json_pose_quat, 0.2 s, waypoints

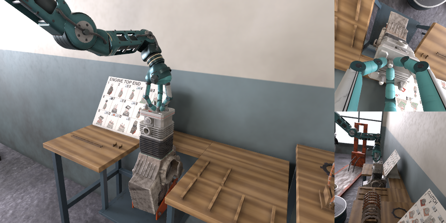R 599 168 247, 2 1 -100, -44 90 0, 15, tips 0 -17 153, 14 8 152, -13 7 152. Base. Camera 269 -526 485, 45 84 -32, 89 -46 4
{"arm": {"position": [0.599, 0.168, 0.247], "rotation": [0.013, -0.226, 0.974, 0.002], "gripper": 0.015, "thumb": [0.000, -0.017, 0.153], "index": [0.014, 0.008, 0.152], "middle": [-0.013, 0.007, 0.152]}, "base": [0.000, 0.000, 0.000]}

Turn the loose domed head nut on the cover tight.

{"arm": {"position": [0.598, 0.168, 0.244], "rotation": [0.000, -0.462, 0.887, -0.001], "gripper": 0.016, "middle": [-0.014, 0.008, 0.153]}}
